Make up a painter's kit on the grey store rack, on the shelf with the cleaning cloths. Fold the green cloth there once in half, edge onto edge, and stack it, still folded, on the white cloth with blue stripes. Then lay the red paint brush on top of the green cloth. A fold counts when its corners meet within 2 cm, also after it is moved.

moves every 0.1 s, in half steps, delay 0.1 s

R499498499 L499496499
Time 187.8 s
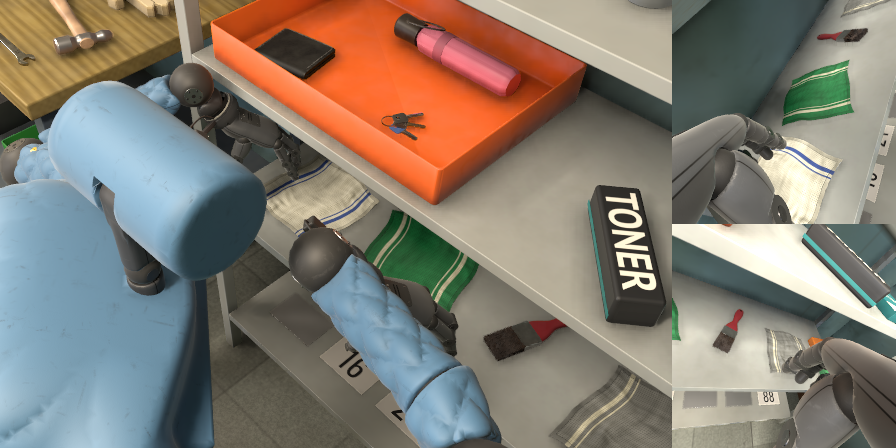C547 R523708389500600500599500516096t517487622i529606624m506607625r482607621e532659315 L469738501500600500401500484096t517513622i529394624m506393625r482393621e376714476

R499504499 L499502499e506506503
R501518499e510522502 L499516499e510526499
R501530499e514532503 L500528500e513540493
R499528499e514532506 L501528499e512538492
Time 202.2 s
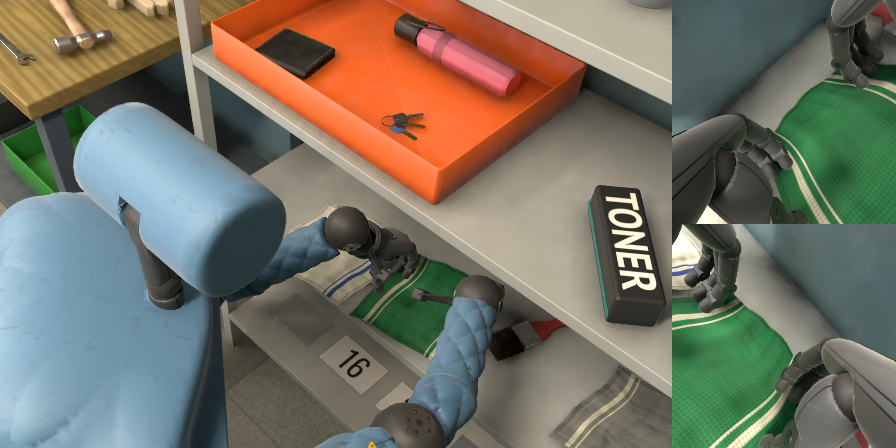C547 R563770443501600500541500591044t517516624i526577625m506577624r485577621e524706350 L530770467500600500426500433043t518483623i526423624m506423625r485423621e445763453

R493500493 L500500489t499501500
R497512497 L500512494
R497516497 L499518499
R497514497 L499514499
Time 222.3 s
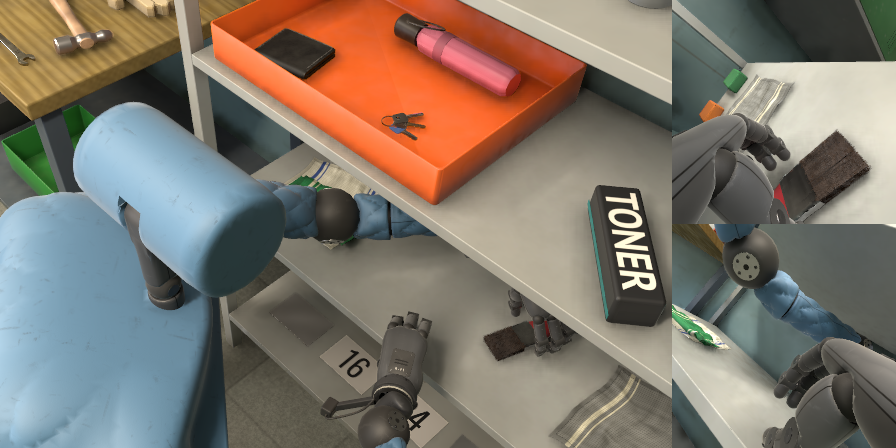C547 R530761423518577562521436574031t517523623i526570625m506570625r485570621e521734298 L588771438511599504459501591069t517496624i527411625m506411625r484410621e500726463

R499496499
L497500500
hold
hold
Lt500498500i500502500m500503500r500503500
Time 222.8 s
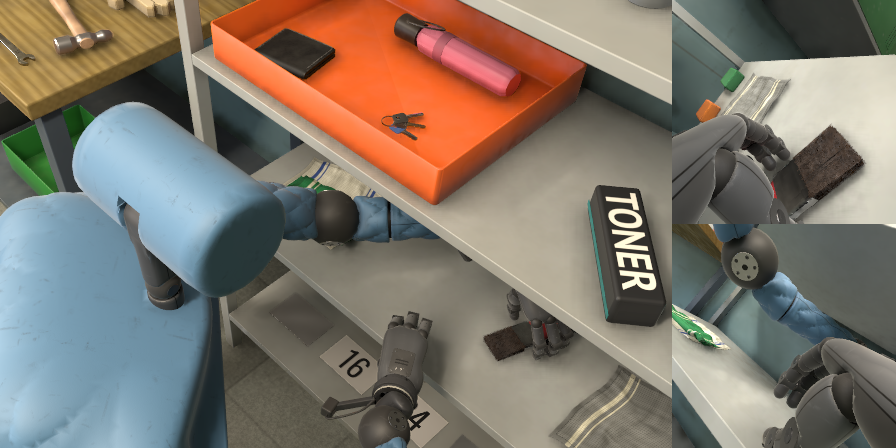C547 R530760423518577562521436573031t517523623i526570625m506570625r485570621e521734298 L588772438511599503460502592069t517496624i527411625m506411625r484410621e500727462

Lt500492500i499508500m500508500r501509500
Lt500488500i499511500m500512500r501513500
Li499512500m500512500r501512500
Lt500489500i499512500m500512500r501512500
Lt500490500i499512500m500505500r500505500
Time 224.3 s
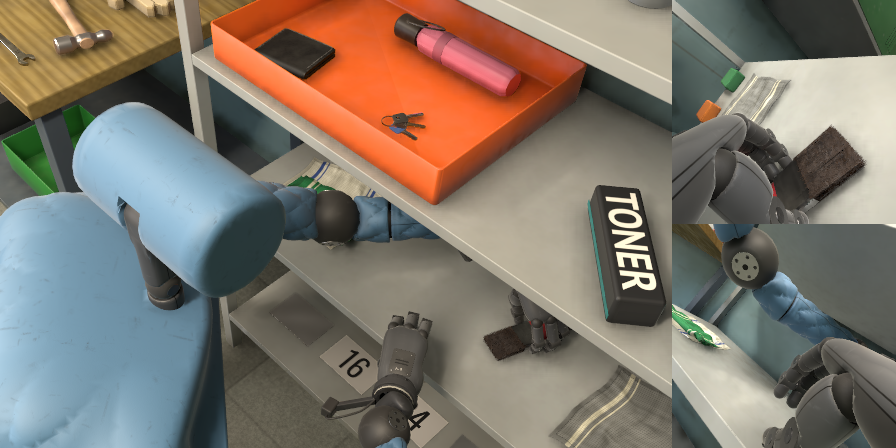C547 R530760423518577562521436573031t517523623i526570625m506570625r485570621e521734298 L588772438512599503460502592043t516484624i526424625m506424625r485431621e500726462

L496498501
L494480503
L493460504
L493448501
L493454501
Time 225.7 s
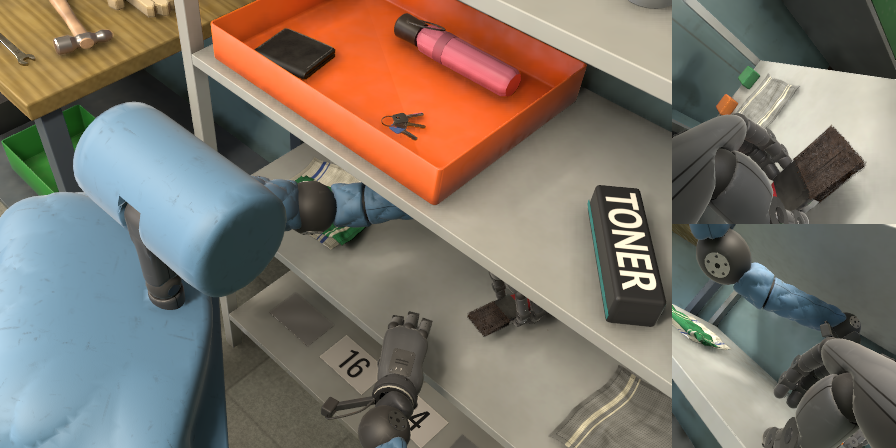C547 R530760423518577562521436573031t517523623i526570625m506570625r485570621e521734298 L578762446513599504447504585043t516484624i526424625m506424625r485431621e488733474

L418494564494466497500
L435496551497466497500
L452496537499464499500
L463496527499464499500
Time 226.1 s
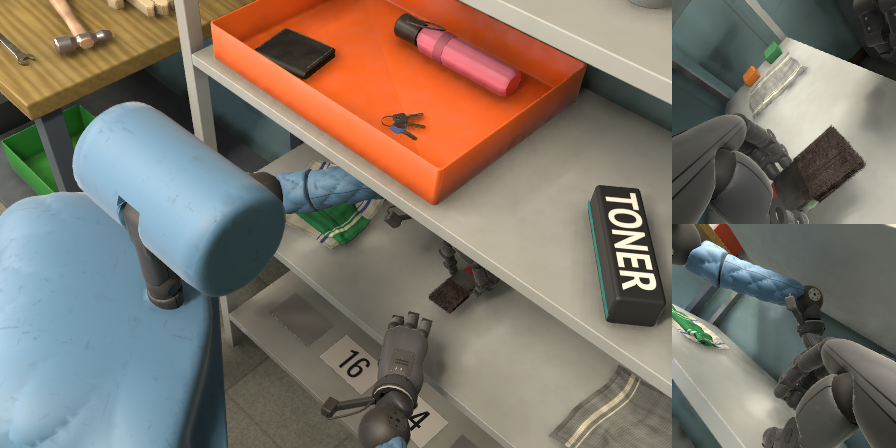C547 R530760423518577562521436574031t517523623i526570625m506570625r485570621e521734298 L561762460515599504427508568043t516484624i526425625m506424625r485431621e466739486

L468496525500464497500
L468496525501464499500e462516498
L467496526500462500500
L468496525499462499500
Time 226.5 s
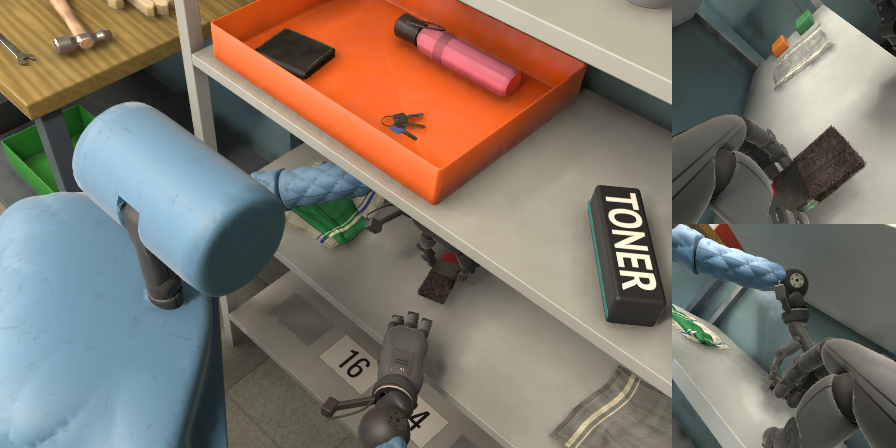C547 R530760423518577562521436574031t517523623i526570625m506570625r485570621e521734298 L553762467515599508411510544043t516484624i526425625m506424625r485431621e455742488

L467496526500464497500
L465498527501464499500t503480496i499510498
L465498527501462499500
L467496526501462499500
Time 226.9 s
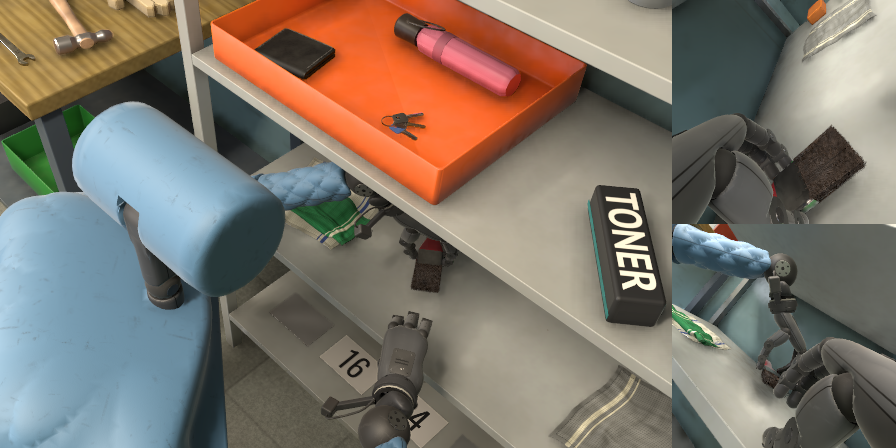C547 R530760423518577562521436574031t517523623i526570625m506570625r485570621e521734298 L545762474513598512402512513043t517484624i526425625m506424625r485431621e444745487

L467496526500464497500
L467496526500464497500
L467496526501462499500
L468496525501462499500
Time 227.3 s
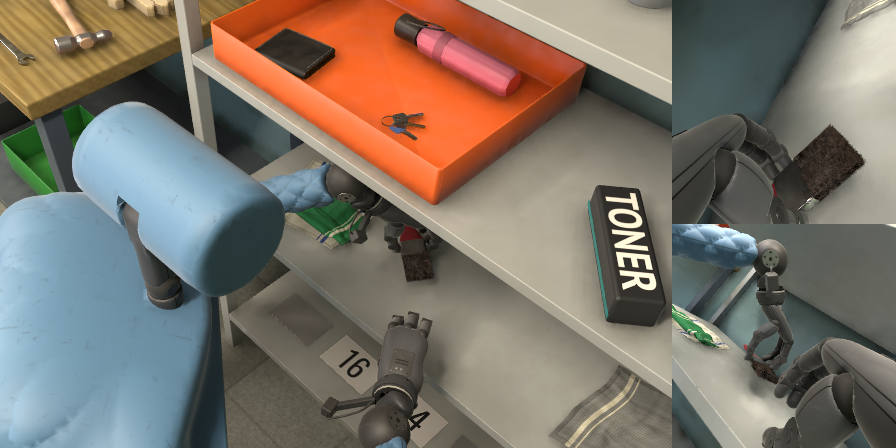C547 R530761423518577562521436574031t517523623i526570625m506570625r485570621e521734298 L539762480512598515402513488043t517484624i526424625m506424625r485431621e439748484

L470498523500464500500
L470496523499464499500
L465498527500464500500
L452496543500468503500
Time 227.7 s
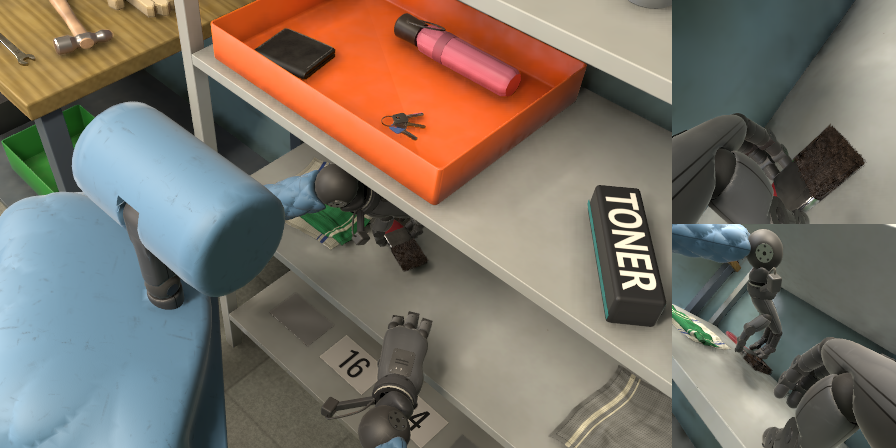C547 R530761423518577562521436574031t517523623i526570625m506570625r485570621e521734298 L531762487508598517411514457043t517484624i526424625m506424625r485431621e435752479

L436496558497474506500
L426498565496476507500
L426498565496474507500
L429498565494474508500
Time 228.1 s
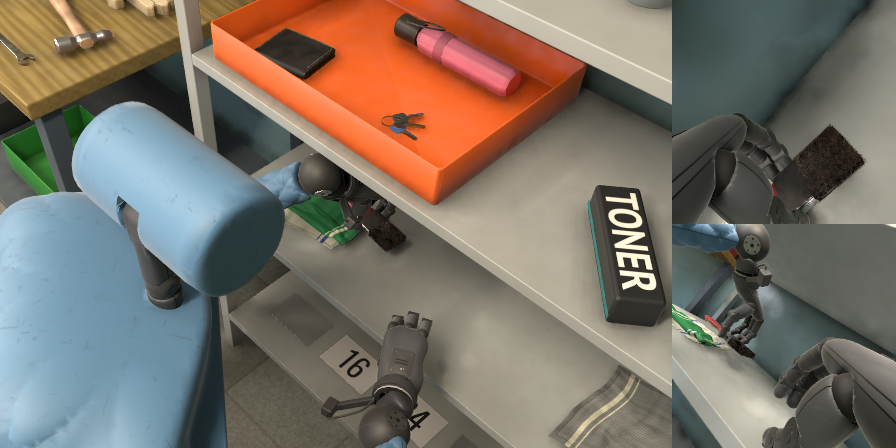C547 R530760423518577562521436574031t517523623i526570625m506570625r485570621e521734298 L519762498501599516420511441043t517484624i526424625m506424625r485431621e428751479

L432500562494476508500
L448510547497484506500t501480496
L467520529500494503500
L483514514
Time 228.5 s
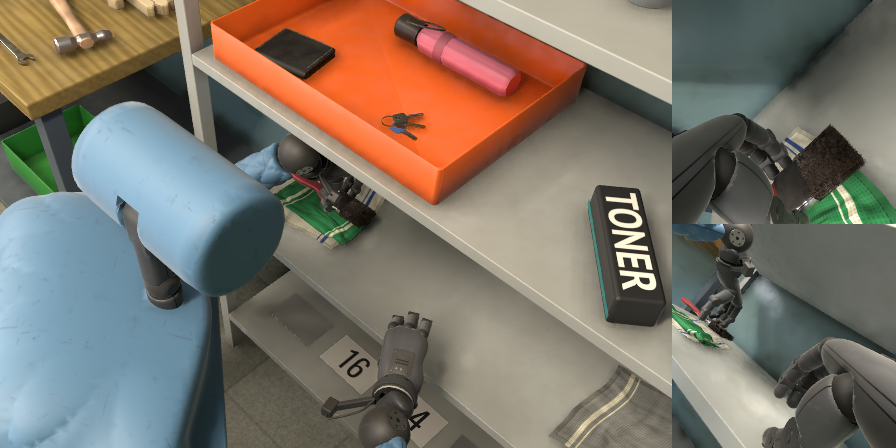C547 R530760423518577562521436574031t517523623i526570625m506570625r485570621e521734298 L504763511494599511431504428043t517484624i526424625m506424625r485431621e420749479

hold
hold
hold
hold
hold
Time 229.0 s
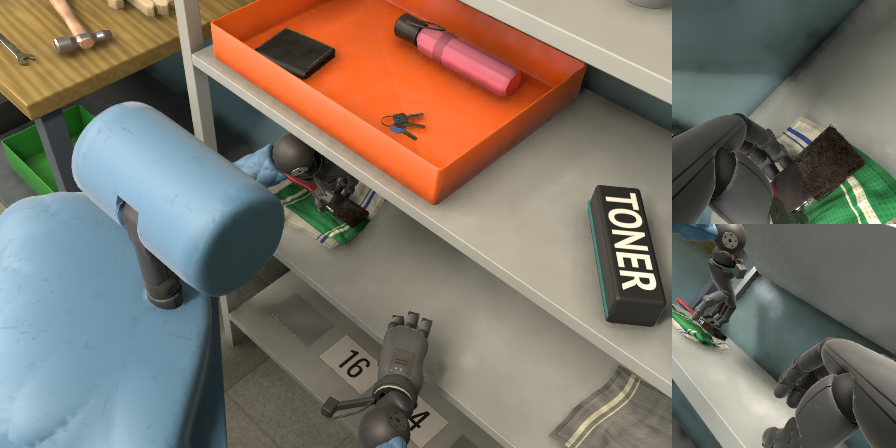C547 R530761423518577562521436574031t517523623i526570625m506570625r485570621e521734298 L502765513493599511431504428043t517484624i526425625m506424625r485431621e417749478

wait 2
L501504499
L500514497
L499518499
L499516499
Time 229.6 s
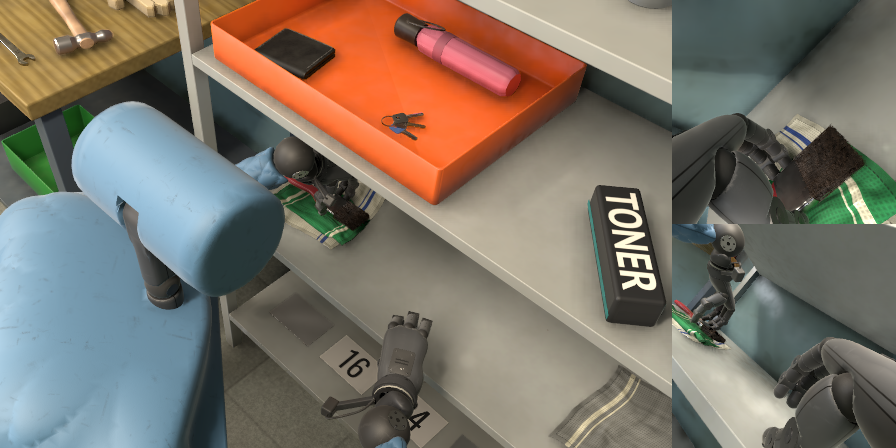C547 R530761423518577562521436574031t517523623i526570625m506570625r485570621e521734298 L503768513493599511431504428043t517484624i526425625m506424625r485431621e417750477

L499508499
hold
hold
L499498499t501485498i500507499m500508498
L499500499t500495500i500503500m500503500
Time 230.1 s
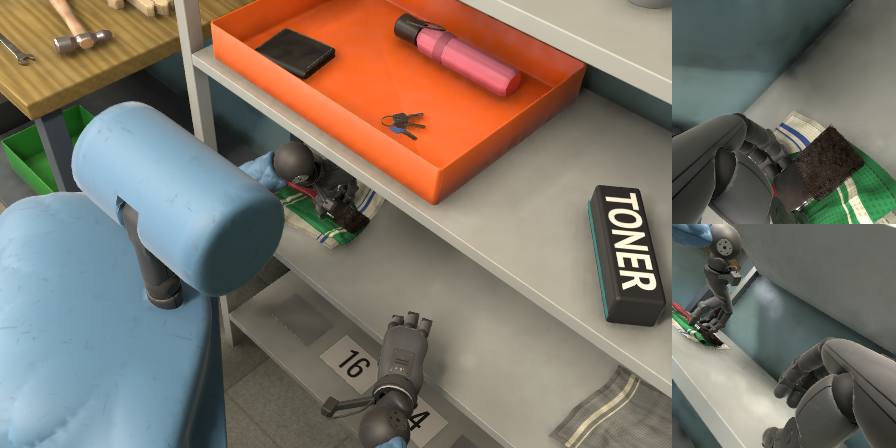C547 R530760423518577562521436574031t517523623i526570625m506570625r485570621e521734298 L503770513493599511431504428043t517484624i526424625m506424625r485431621e416750476

Lt500501500i500499500m500499500r500499500
Lt500501500i500499500r500498500
Lt500501500i500498500m500498500r500497500
L499492499t500502500i500498500m500498500r500497500
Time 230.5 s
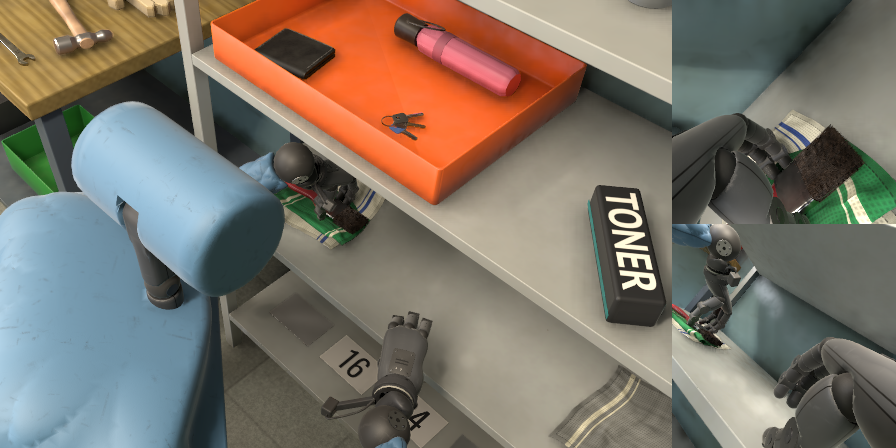C547 R530761423518577562521436574031t517523623i526570625m506570625r485570621e521734298 L503770513493599511431504428047t517486624i526423625m506423625r485430621e416750476

L500472497t500505500i501494500m500494500r499493500
L503452492m500494500r499488500
L516450471500500497500t500503500m500495499
L528460448500500494500t501500500m500498499
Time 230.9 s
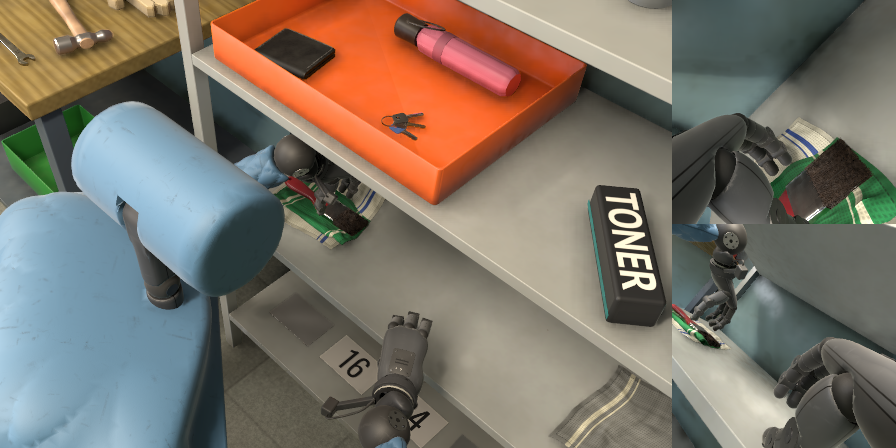C547 R530760423518577562521436574031t517523623i526570625m506570625r485570621e521734298 L503764511494599512431504428057t516491624i527418625m506417625r484420621e418750478

L539476427500500492500t500499500
L546488415500500489500
L550490411500500489500
L550492411500502489500
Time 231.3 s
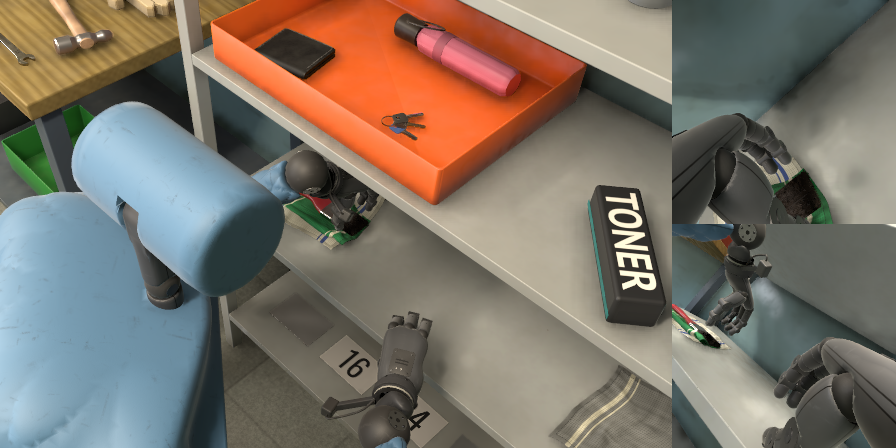C547 R530761423518577562521436574031t517523623i526570625m506570625r485570621e521734298 L513760495501599512432509428057t517490624i527417625m506416624r484416621e427753476

L550492411500502489500
L549492415500500489500
L539492430500500492500
L527494450500502494500
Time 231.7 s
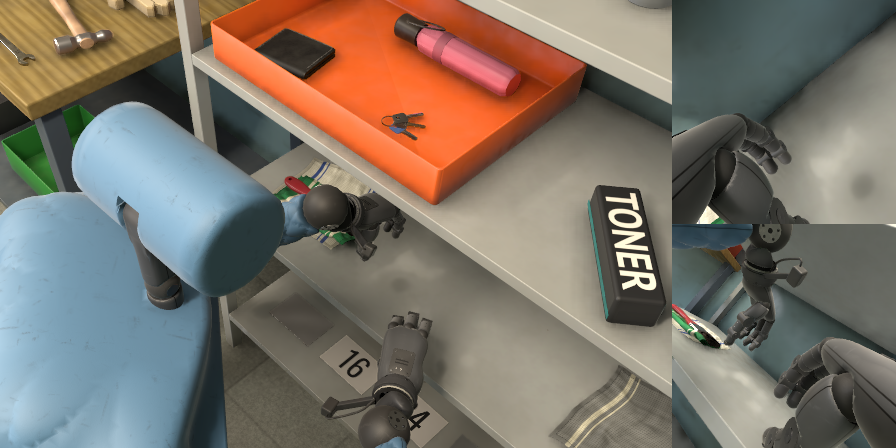C547 R530761423518577562521436574031t517523623i526570625m506570625r485570621e521734298 L525759475509599513432516428057t517490624i527417625m506416624r484416621e441759467

L513496473
L503498492499500499500
hold
hold
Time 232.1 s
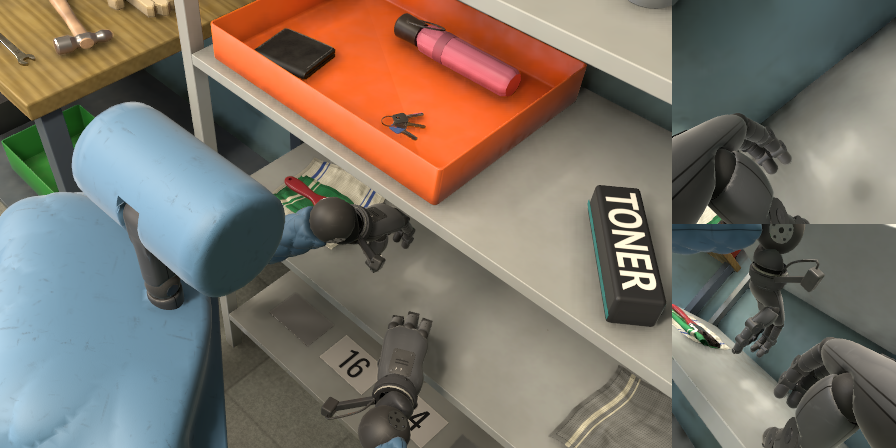C547 R530760423518577562521436573031t517523623i526570625m506570625r485570621e521734298 L527758471511599512432516428057t517490624i527417625m506416624r484416621e443759465

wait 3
L499498501
hold
L497498500
hold
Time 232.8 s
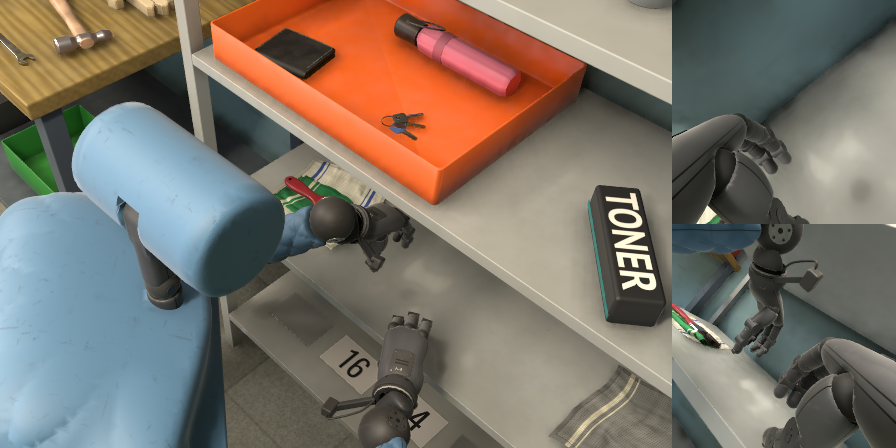C547 R530761423518577562521436574031t517523623i526570625m506570625r485570621e521734298 L527759472511599512432516428057t517490624i527417625m506416624r484416621e443759465

hold
hold
hold
hold
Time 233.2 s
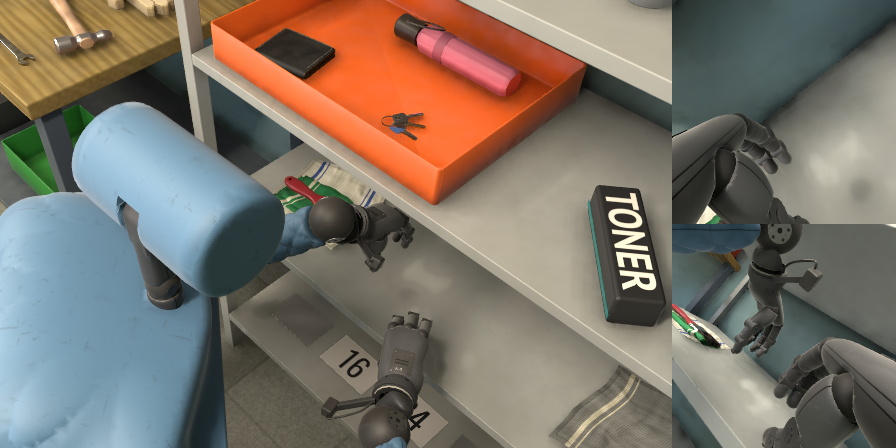C547 R530761423518577562521436574031t517523623i526570625m506570625r485570621e521734298 L527759472511599512432516428057t517490624i527417625m506416624r484416621e442759465

hold
hold
hold
hold
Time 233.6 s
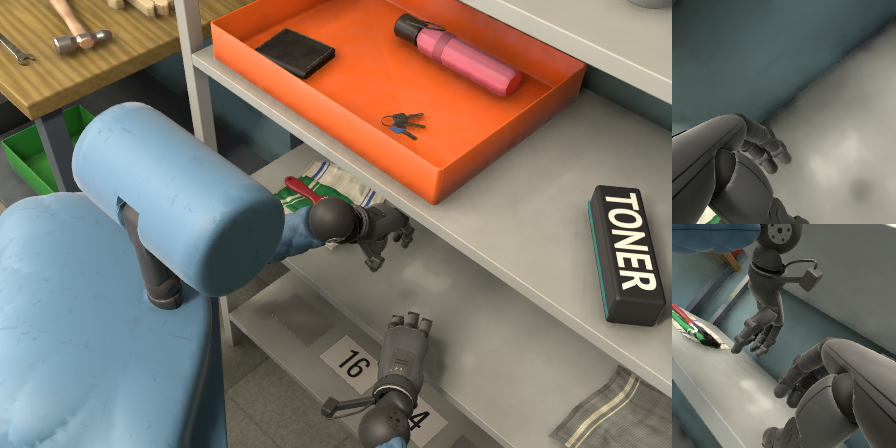C547 R530761423518577562521436574031t517523623i526570625m506570625r485570621e521734298 L527759472511599512432516428057t517490624i527417625m506416624r484416621e442759465

done
